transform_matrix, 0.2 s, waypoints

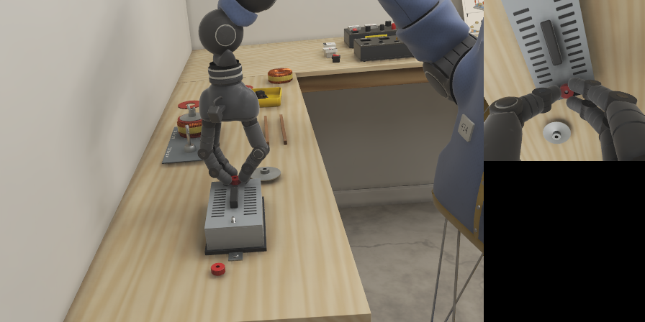R 656 9 75, 0 1 -100, 88 -48 -1, 8, tips 0 -16 176, 15 15 178, -15 14 178. Camera 746 914 494, -10 -91 -40, -98 15 -9
matrix: 0.482 0.876 -0.001 0.656 0.876 -0.482 0.010 0.009 0.008 -0.006 -1.000 0.075; gripper: 0.008; thumb: 0.000 -0.016 0.176; index: 0.015 0.015 0.178; middle: -0.015 0.014 0.178

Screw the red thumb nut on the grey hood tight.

matrix: 0.818 0.575 0.003 0.656 0.575 -0.818 0.005 0.011 0.005 -0.003 -1.000 0.074; gripper: 0.000; thumb: 0.000 -0.009 0.173; index: 0.015 0.008 0.176; middle: -0.015 0.008 0.176
